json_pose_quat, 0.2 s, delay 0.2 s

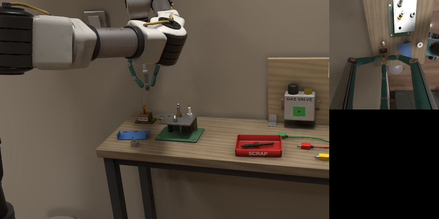R 658 -15 145, 6 5 -100, -92 39 -4, 26, tips 0 -19 200, 17 10 199, -17 9 199. Base. Camera -429 -867 597, 75 55 -37, 55 -83 -10
{"arm": {"position": [0.658, -0.015, 0.145], "rotation": [0.040, -0.554, 0.832, 0.005], "gripper": 0.026, "thumb": [0.000, -0.019, 0.200], "index": [0.017, 0.010, 0.199], "middle": [-0.017, 0.009, 0.199]}, "base": [0.000, 0.000, 0.000]}

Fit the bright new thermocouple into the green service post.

{"arm": {"position": [0.667, 0.016, 0.091], "rotation": [0.002, -0.597, 0.802, -0.001], "thumb": [0.000, -0.020, 0.200]}}
